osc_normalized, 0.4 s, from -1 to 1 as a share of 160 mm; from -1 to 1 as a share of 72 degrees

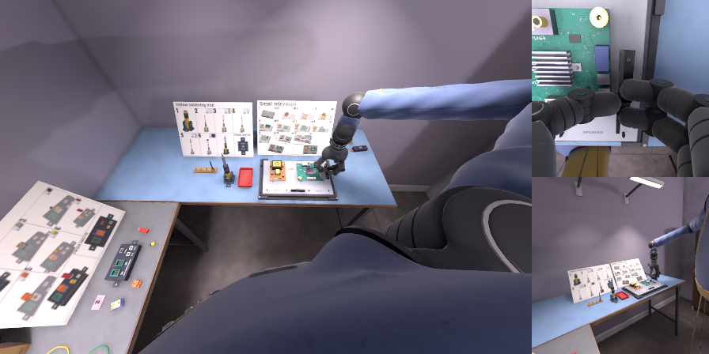R 515 -526 855, -1 1 -100, -44 -90 0, 0, tips 0 -11 157, 15 9 159, -15 9 159. Base. Head -22 54. Camera 122 -37 1572, 54 -22 -81, -37 -93 0

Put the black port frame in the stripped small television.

[0.004, 0.007, -0.078, -0.004, -0.003, 0.006, 0.99, 0.000, 0.000, 0.000, 0.000, 0.000, 0.000, 0.000, 0.000, 0.000, 0.000, 0.000, 0.000, 0.000, 0.000]
